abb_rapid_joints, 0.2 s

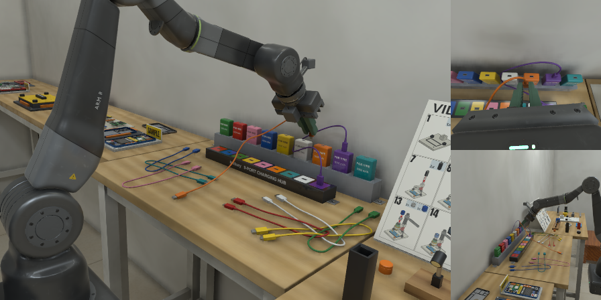R joints 5 28 77 6 34 -15, 692 -105 149, 65 0 -76, 9 -99 8, 11. Torso joints 303. Base. Camera -130 -672 385, 65 70 -29, 74 -67 4
MoveAbsJ [4.7,28.2,76.8,5.7,34.3,-15.2], vmax, fine, tool0;
g_MoveTo 11.1;
Set_torso [303.2];
Set_base [0.0,0.0,0.0];

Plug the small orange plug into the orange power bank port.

MoveAbsJ [6.2,31.0,74.1,9.3,30.5,-13.8], vmax, fine, tool0;
g_MoveTo 0.0;
Set_base [-0.2,0.0,0.0];
